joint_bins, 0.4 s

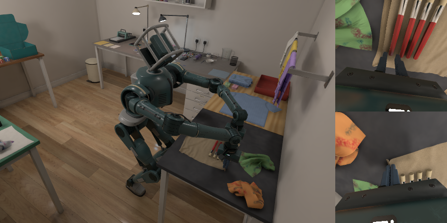R joints 98 21 -113 62 -74 73 127, 599 -157 782, 4 3 -100, -100 0 -4, 2. L joints 92 4 -99 52 97 -84 -43, 574 22 793, -1 0 -100, -100 1 1, 22. Torso joints 248. Base. Camera 635 -940 1592, -38 73 -57, 86 50 6

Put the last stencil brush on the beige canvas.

128 128 128 128 128 128 128 0 129 129 129 128 128 127 128 52 128 128 128 128
